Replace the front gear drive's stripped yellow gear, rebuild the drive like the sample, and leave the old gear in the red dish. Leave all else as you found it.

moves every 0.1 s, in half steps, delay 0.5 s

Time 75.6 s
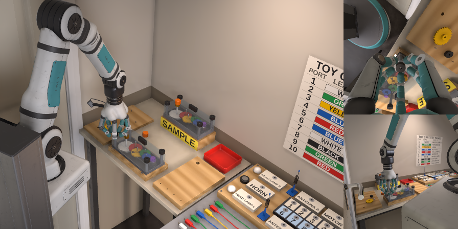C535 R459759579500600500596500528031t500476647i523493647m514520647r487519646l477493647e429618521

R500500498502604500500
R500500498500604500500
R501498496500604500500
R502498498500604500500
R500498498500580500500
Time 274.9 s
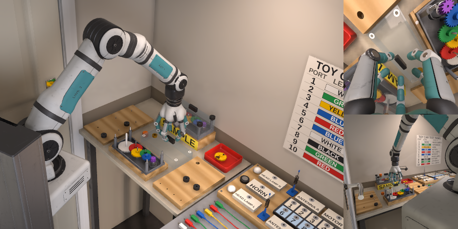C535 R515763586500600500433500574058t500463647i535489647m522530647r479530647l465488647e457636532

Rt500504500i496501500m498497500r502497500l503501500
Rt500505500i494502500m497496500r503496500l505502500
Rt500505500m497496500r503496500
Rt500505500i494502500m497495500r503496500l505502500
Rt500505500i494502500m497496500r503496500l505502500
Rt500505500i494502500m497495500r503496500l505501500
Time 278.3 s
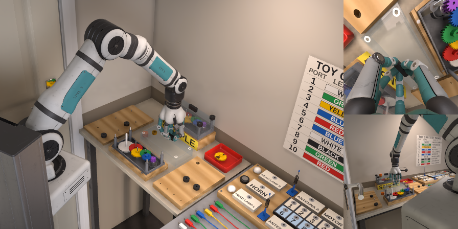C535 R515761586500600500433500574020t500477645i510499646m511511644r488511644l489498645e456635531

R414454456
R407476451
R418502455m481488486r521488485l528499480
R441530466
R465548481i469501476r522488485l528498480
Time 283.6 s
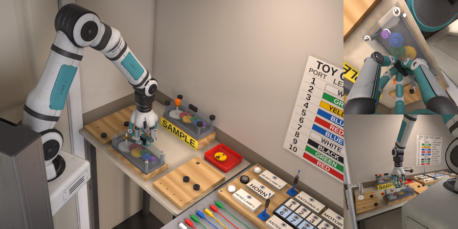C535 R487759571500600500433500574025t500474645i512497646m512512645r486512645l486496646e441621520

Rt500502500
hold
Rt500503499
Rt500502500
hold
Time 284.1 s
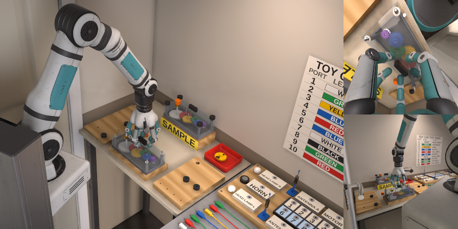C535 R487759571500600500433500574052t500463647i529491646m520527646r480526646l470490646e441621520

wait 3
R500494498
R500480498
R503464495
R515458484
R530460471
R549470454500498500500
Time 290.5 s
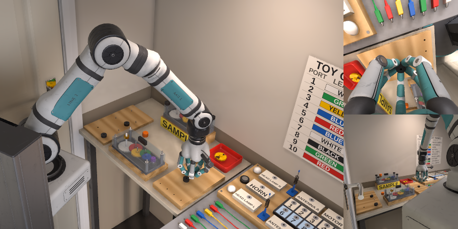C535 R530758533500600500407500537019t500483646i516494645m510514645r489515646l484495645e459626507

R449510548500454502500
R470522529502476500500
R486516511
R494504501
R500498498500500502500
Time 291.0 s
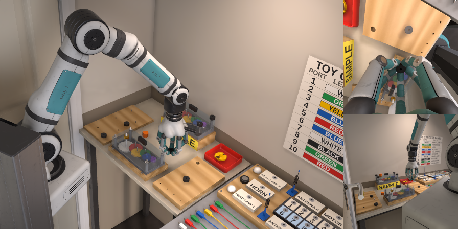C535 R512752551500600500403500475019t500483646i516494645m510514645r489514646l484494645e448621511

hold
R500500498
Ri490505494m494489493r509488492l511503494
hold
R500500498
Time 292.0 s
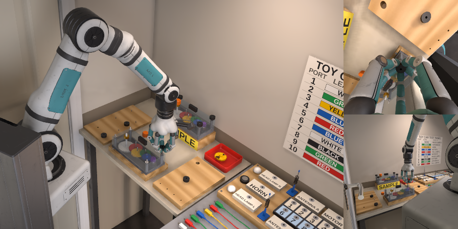C535 R506755556500600500409500459019t500483646i516494645m510514645r489515646l484495645e447622514

R500508498500524500500
R500502498500566500500
R500500498500594498500
R500498498500602498500
R500498498502600500500
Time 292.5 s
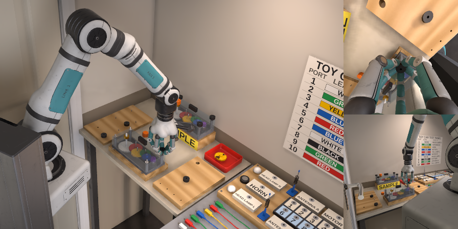C535 R506758556500600500409500459019t500483646i516494645m511514645r489515646l484495645e448623515

R500498498500600500500
R500498498500600500500
R500498498500600500500i490506494m492490493r508487491
R500498498500600500500
R500498498500602500500
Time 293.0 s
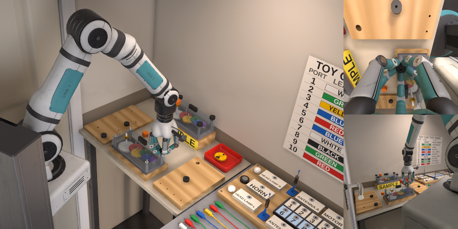C535 R506759556500600500407500538019t500483645i516494645m511514645r490515646l484495645e449623515

R500498498500604500500
R500498498500604500500
R500498498500604500500
R500498500500604500500
R500498500500604500500
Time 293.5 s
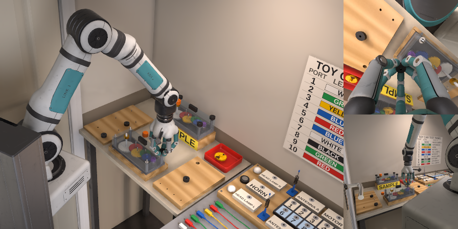C535 R506759556500600500469500595019t500483645i516494645m511514645r490515646l484495645e449623516

R500498498500606500500
R500498498500606500500i490507495l510502495
R500498498500604500500
R500498498502604500500
R500498498500606498500
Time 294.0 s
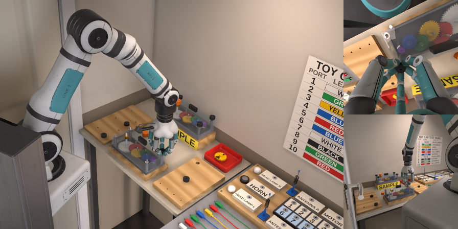C535 R506759556500600499570501571019t500483646i516494645m511514645r489514645l484495645e449623516

R500498498500606500500
R500498498500604500500
R500498498500604500500
R500498498500604498500
R500498498500604498500
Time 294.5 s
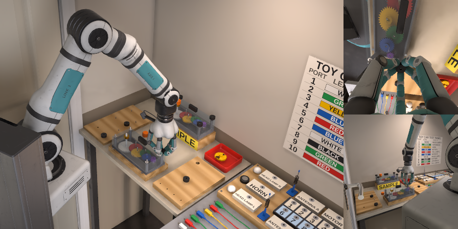C535 R506759556500600499598500478019t500482646i517494646m511514645r489514645l484494645e449623516

R500498498500604500500
R500498498500606500500
R500498498500606500500
R500498498500604500500
R500498498500602500500
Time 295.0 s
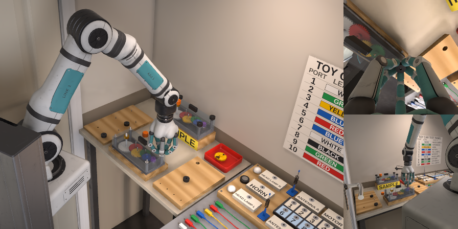C535 R506759556500600500544500410019t500483646i516494646m510514645r489514646l484494645e449623516

R500498498500568500500
R500498498500526500500
hold
hold
Rt500506497i494504496m496494497r506492495l506501497
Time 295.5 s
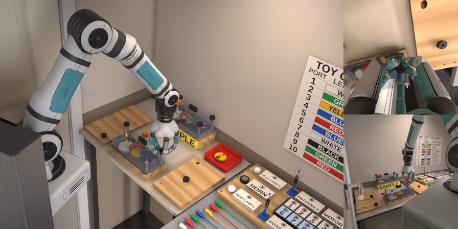C535 R506760556499600500440500420019t500483645i516494646m510514645r489514646l484494645e449623516

R500498498500496500500t500501499i499501499m499499499r501499499l501500499
R500498498500494500500t500499500i501500500m500501500r500501500l499500500
R498500498500484500500
R498500498500450500500t500499500i501500500m501500500r500500499l499500500
R500498498500416500500t500499500m501500500
R500498498502400500500t500497500i503498500m503502500r498503500l497499500
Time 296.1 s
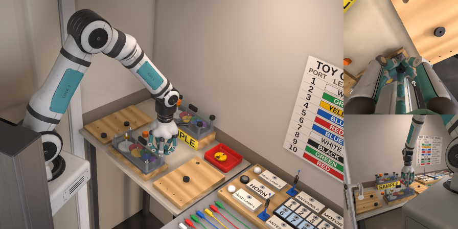C535 R506760556500600500432500427020t500482646i516494646m510514646r489515646l483494646e449623516

R500498498502396500500l497499500
R499498496500396500500i502499500
R498498498500396500500t500499500i502499500l498499500
R498500498500396500500t500498500i502500500m501501500l498500500
R500500498500396500500m501501501r499501501
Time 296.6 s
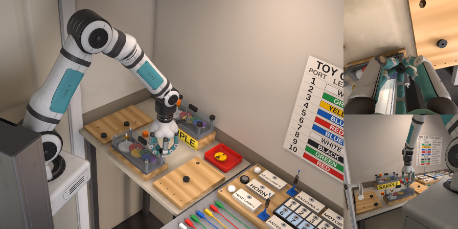C535 R506760556500600500463500407023t500480646i518494646m511516646r488516645l481494646e449623516

R500498498500396500500m501502501l499500501
R500498498500398500500t500499501i501500501
R500498498500398500500
R500498498500396500500
R500498498500396500500
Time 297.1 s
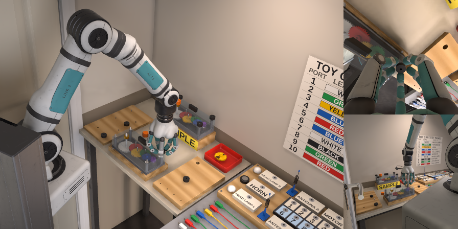C535 R506760556500600500558500418030t500477646i521493646m514518646r486519646l478493646e449623516

R498498498500396502500
R498498498500396502500
R500498498500396500500
R500498498502396500500
R500498498502396500500
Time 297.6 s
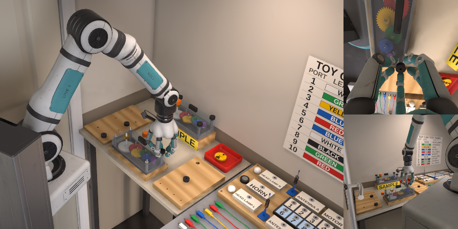C535 R506760556500600500599500514033t500475647i523493647m514520647r485519647l477493647e449623516

R500500498500398500500
R500500498500398500500
R500498498500396500500
R500498498500396498500
R498498498500396498500
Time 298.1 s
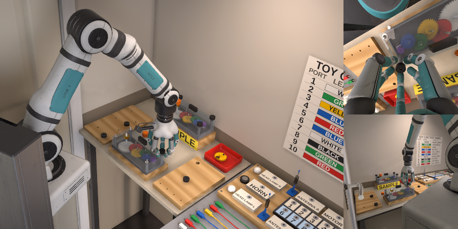C535 R506759556500600500542500591033t500475647i523493647m514520647r485519647l477493647e449623516

R498498498500396500500
R500498498500396500500
R500498498500396500500
R500498498500396500500
R500498498500398500500
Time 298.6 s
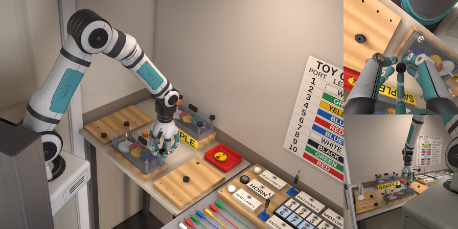C535 R506760556500600500456500590033t500475647i523493647m514520647r485519647l477493647e449623516

R500498498500398500500
R498498498500424500500
R498498498500466500500
hold
hold
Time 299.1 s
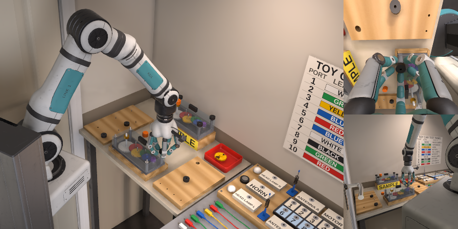C535 R506760556500600500401500512033t500475647i523493647m514520647r485519647l477493647e449623516

R500500498502502500500t500503500i497501500m499498500r502498500l502501500
R500500498502504500500t500506500i494502500m497496500r503496500l505502500
R500498498500508500500m497496500r503496500l505502500
R500498498500510500500t500506500i494502500m497496500r504496500l506502500
R500498498500512500500t500502499i497501499m498498499r502498499l503501499
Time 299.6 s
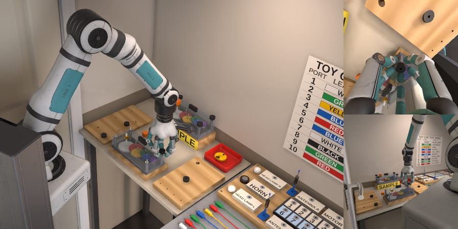C535 R506759556500600500409500459033t500475647i523493647m514520647r485519647l477493647e449623516

R500498498500522500500t500505497i492502496m495494496r504494496l508502496
R500500498500554500500t500508495i488504493m493490493r507490493l512503493
R500498498500584500500t500510495i487505492m492489493r508489493l514504492
R500498498500598500500i486505492m491489493r508488493l514504492
R500498498500600500500i486505492
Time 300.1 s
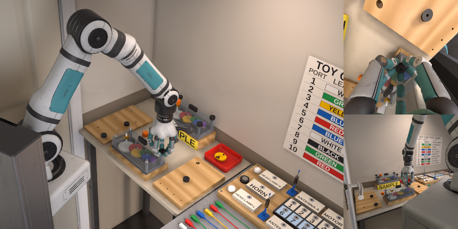C535 R506760556500600500407500463023t500481647i518494647m512516647r488516647l481494647e449623516

R498496498500602500500t500509495m491489492
R500496498500602500500
R500498498500600500500
R500498500500600500500
R500496500500602500500
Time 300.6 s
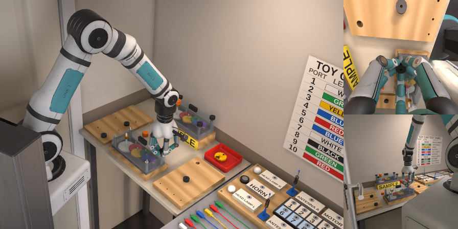C535 R506760556500600500405500530019t500483646i516495646m511515646r490514646l483495646e449623516

R500496498500602500500
R500496498500600498500
R500496498500600498500
R500496498502600500500
R500496498502602500500
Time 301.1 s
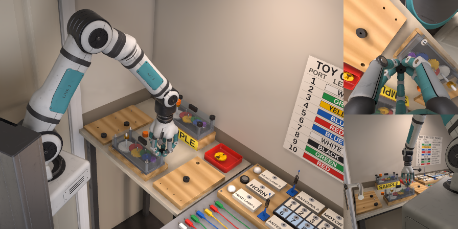C535 R506760556500600500462500592019t500483646i516495646m511514646r490514646l483495646e449623516

R500496498500602500500
R500496498500600500500
R500496498500600500500
R500496498500602500500
R502496498500602500500
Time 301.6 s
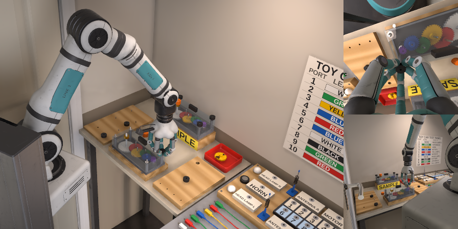C535 R506760556500600500554500584019t500483646i516495646m511514646r490514646l483495646e449623516

R502496498500600500500
R500496498502600500500
R500496498502602500500m491490493r507488492l513506492
R500496498500602500500
R500496498500600500500
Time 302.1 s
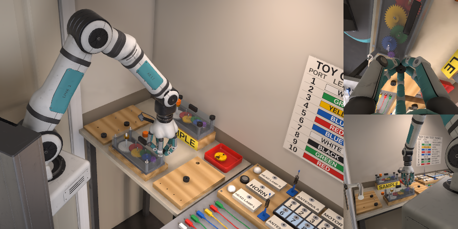C535 R506760556500600499600500503019t500483646i516495646m511514646r490514646l483495646e449623516

R500496498500600500500
R500496498500600500500
R500496498500600500500
R500496498500602500500
R500496498500602500500
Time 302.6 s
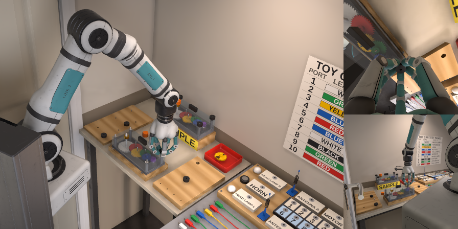C535 R506760556499600500559500419019t500483646i516495646m511514646r490514646l483495646e449623516

R500496498500590500500
R500496498500554500500
hold
hold
hold
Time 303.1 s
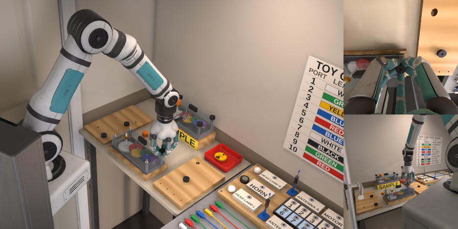C535 R506760556500600501458500409019t500483646i516495646m511514646r490514646l483495646e449623516

hold
hold
R500494498
hold
hold
Ri486503492m491491493l513505492
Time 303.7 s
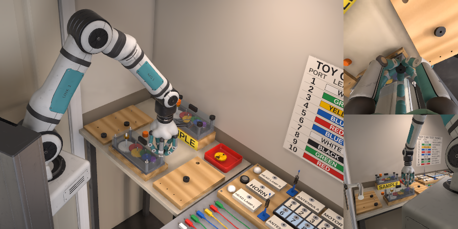C535 R506760556500600501431500428019t500483646i516495646m511514646r489514646l483495646e449623516

R500496498500498500500t500504498i493502497m496496497r504494497l506502497
R500496498500496500500t500499500i500501500m500499500r500500501l501500500
R500496498500494500500i501500500m501500500r500501500l499500500
R500496498500486500500m501500500
R500498498500452500500t500499500i500500499m500501499r500500499l499500499
R498498498500414500500i501499499m501501499r499501499l499500499
R497498497500398500500t500496500i504498499m502503500r498503499l496499499
R500498498500398500500i504498500r498504500l497499500
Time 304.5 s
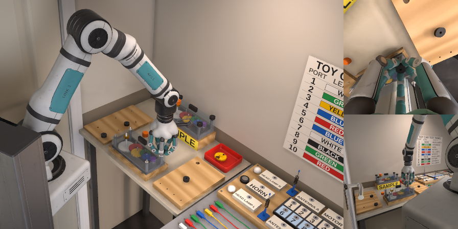C535 R506760556500600501433500426022t500482646i517495647m511516646r489515647l482494647e449623516

R500500498500398500500i503499500r498503500
R500500498500396500500t500498500i503499500
R500498498502396500500i502499500m500501500l499500500
R498498498502396500500
R498498498500396500500m501501501
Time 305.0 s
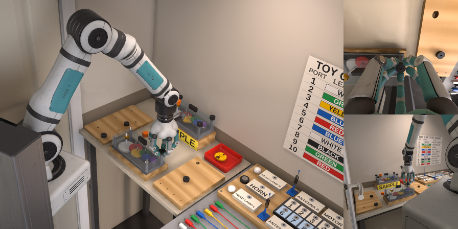C535 R506759556500600500501500400028t500478646i521494646m513518646r487518646l479493646e449623516

R500498498500396500500
R500498498500396500500t500499500
R500498498500396500500r500500501
R500498498500396500500
R500498498500398500500
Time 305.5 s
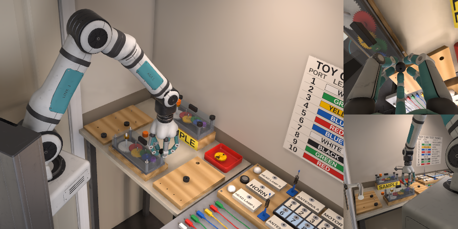C535 R506759556500600500585500447032t500476646i523492646m514519646r485519646l477493646e449623516

R500498498500398500500
R500498498500396500500
R498498498500396500500
R498500498500396500500
R500498498500396500500
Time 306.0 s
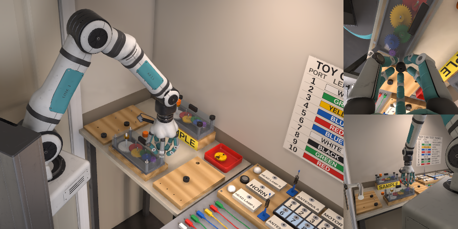C535 R506759556500600500594500533033t500475646i523492646m515520647r485520647l477493646e449623516

R500498498500396500500
R500498498502396500500
R500498498500396500500
R500498498500396500500
R498500498500396500500
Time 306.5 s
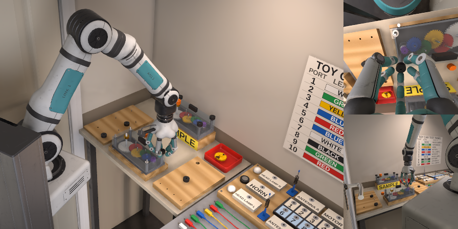C535 R506759556500600500524500597033t500475646i523492646m515520647r485519647l477493646e449623516

R498498498500398500500
R500498498500398500500
R500498498502396500500
R500498498502396500500
R500498498500396500500
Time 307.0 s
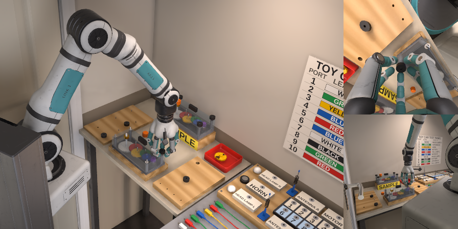C535 R506759556500600500425500566033t500475646i523492646m515520647r485519647l477493646e449623516

R500498498500424500500
R498498498500466500500
hold
hold
hold
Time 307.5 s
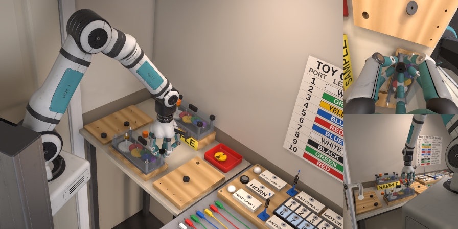C535 R506759556500600500404500473033t500475646i523492646m515520647r485519647l477493646e449623516

hold
R500500498
hold
R500500498
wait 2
Ri501500501m499499500r501499500l499499501
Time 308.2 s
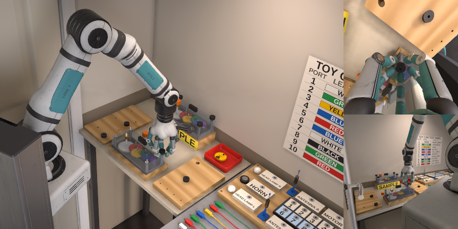C535 R506759556500600500409500459033t500475646i523492646m515520647r485519647l477493646e449623516

R500498498500502500500t500503501i497501501m497496500r503496500l503500501
R500498498500504500500t500504500i496501500m496495499r504495499l504501500
R498500498500506500500t500505501i495502500r504495500l505502500
R498500498500510500500t500505500i494502500m497496500l505502500
R500498498500514500500t500505500r500500499l504502500
R500498498502522500500t500503498i496501498m498497498r503496497l504501498
R500498498502552498500t500505496i493502495m495493495r506491494l508502495
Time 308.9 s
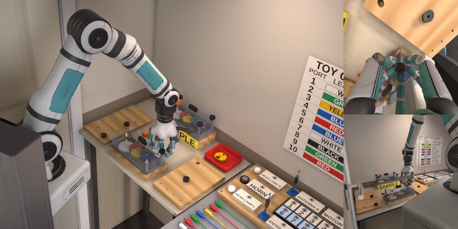C535 R506760556500600500408500460027t500478647i522493647m513517647r487517647l479493647e449623516

R500498498500584500500t500506496i491503494m493492494r507490494l510502494
R500498498500598500500t500507496i490504494m493492494r507490494l511502494
R500496498500602500500t500508496i489505493m492491493r508489493l512502493
R500496498500602500500t500509495i488505492m491490492r509488492l514502492
R502496498500600500500
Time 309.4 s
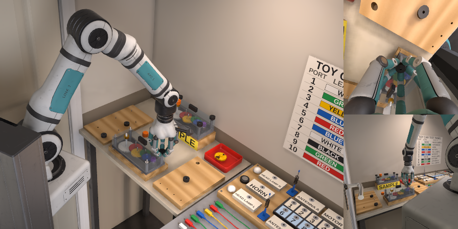C535 R506760556500600500401500484020t500482646i518494647m511514646r489515646l482495647e449623516

R500496498500600500500i488505493
R500496498500600500500t500508496m490490493
R500496498500600500500
R500496498500602500500
R500496498500602500500
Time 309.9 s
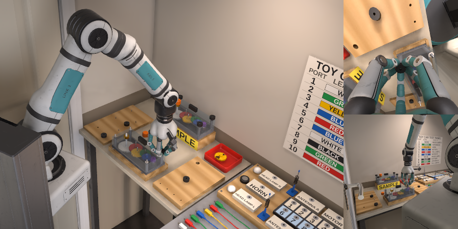C535 R506760556500600500430500571018t500482646i517495645m511513646r490514646l483495646e449623516

R500496498500600500500
R500496498500600500500
R500496498500602502500
R500496498500602502500
R500496498500600500500
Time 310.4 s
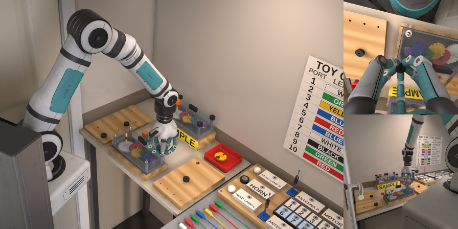C535 R506760556500600500519500598018t500482646i517495646m510513646r490514646l483495646e449623516

R500496498500600500500m489491492r508489493l513501493
R500496498500602500500
R500498498500602500500
R500498498500600500500
R500496498500600500500
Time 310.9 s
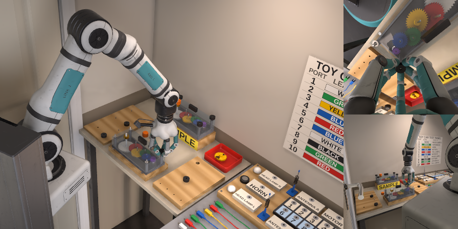C535 R506760556500600500591500541018t500482646i517495646m510513646r490514646l483495646e449623516

R498496498500600500500
R498496498500600500500
R500496498500602500500
R500496498500602498500
R500496498500600498500
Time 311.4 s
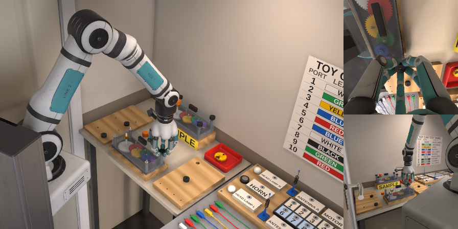C535 R506760556499600500585500448018t500482646i517495646m510513645r490513646l483494646e449623516

R500496498502600500500
R500498498502602500500
R500498498500602500500i488504493r510490493l514502492
R500496500500590500500
R500496500500554500500
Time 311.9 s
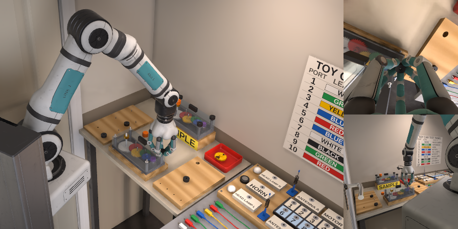C535 R506760556500600500506500400018t500482646i517495646m510513645r489513646l483494646e449623516

hold
hold
Ri489504494m490491492r509490493l513502493
R500496498500498498500t500504498i495502497m495495497r504495497l506501497
R500496498500496498500t500499500i500499500m500499500r500499500l500499500
